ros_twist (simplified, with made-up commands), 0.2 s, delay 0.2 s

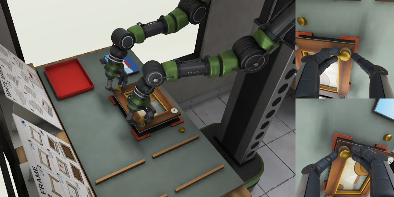R 619 -182 963, -14 -6 -99, -92 -37 15, 31, tips 0 -24 146, 12 23 147, -12 24 147. L 618 35 963, -15 0 -99, 99 -2 -15, 31, tips 0 24 146, 12 -23 146, -12 -24 147. Base. Camera 1028 716 1886, -38 -60 -71, -87 49 5

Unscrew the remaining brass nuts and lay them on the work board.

right_twist: {linear: {x: 0.000, y: 0.000, z: 0.000}, angular: {x: 0.00, y: 0.00, z: 0.00}}
right_gripper: {position: 0.031}
right_thumb: {thumb_x: 0.000, thumb_y: 0.000, thumb_z: 0.000}
right_index: {index_x: 0.000, index_y: 0.000, index_z: 0.000}
right_middle: {middle_x: 0.000, middle_y: 0.000, middle_z: 0.000}
left_twist: {linear: {x: 0.000, y: 0.000, z: 0.000}, angular: {x: 0.00, y: 0.00, z: -0.02}}
left_gripper: {position: 0.031}
left_thumb: {thumb_x: 0.000, thumb_y: 0.000, thumb_z: 0.000}
left_index: {index_x: 0.000, index_y: 0.000, index_z: 0.000}
left_middle: {middle_x: 0.000, middle_y: 0.000, middle_z: 0.000}
cmd_vel: {linear: {x: 0.000, y: 0.000}, angular: {z: 0.00}}
